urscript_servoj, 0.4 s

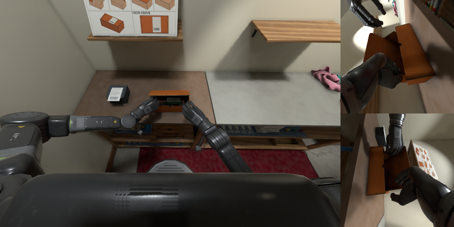R joints -13 24 -23 126 5 -23 -38, 404 -109 886, 84 -7 -54, 33 86 40, 35, tips 15 22 124, 21 72 125, 4 72 125, -13 72 122, -27 75 109. L joints 57 47 -104 106 -56 -39 56, 491 105 858, 92 2 -39, -12 97 -21, 0, tips 15 -34 124, 21 -47 124, 6 -47 125, -13 -49 122, -27 -49 109. Torso joints 334. Base. Head 0 58. Camera 65 0 1410, 52 0 -86, 0 -100 0
servoj([-0.2343, 0.4165, -0.3976, 2.1926, 0.0841, -0.4071, -0.6646]) # right
rq_move(162) # right
set_thumb([0.015, 0.022, 0.124]) # right
set_index([0.021, 0.072, 0.125]) # right
set_middle([0.004, 0.072, 0.125]) # right
set_ring([-0.013, 0.072, 0.122]) # right
set_little([-0.027, 0.075, 0.109]) # right
servoj([0.9983, 0.8173, -1.8201, 1.8546, -0.9758, -0.6735, 0.9761]) # left
rq_move(255) # left
set_thumb([0.015, -0.034, 0.124]) # left
set_index([0.021, -0.047, 0.124]) # left
set_middle([0.006, -0.047, 0.125]) # left
set_ring([-0.013, -0.049, 0.122]) # left
set_little([-0.027, -0.049, 0.109]) # left
set_torso([0.334])
set_base([0.000, 0.000, 0.0000])
set_head([0.0005, 1.0133])

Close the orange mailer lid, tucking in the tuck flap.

servoj([-0.3311, 0.2182, -0.3399, 2.3026, 0.0660, -0.5205, -0.5615]) # right
rq_move(149) # right
set_thumb([0.015, 0.020, 0.124]) # right
set_index([0.021, 0.074, 0.125]) # right
set_middle([0.004, 0.074, 0.125]) # right
set_ring([-0.013, 0.075, 0.122]) # right
set_little([-0.027, 0.077, 0.109]) # right
servoj([0.9967, 0.8166, -1.8204, 1.8503, -0.9709, -0.6666, 0.9857]) # left
set_thumb([0.021, -0.050, 0.118]) # left
set_index([0.020, -0.043, 0.122]) # left
set_middle([0.005, -0.039, 0.120]) # left
set_ring([-0.012, -0.047, 0.121]) # left
set_little([-0.030, -0.049, 0.109]) # left
set_base([0.000, 0.000, -0.0001])
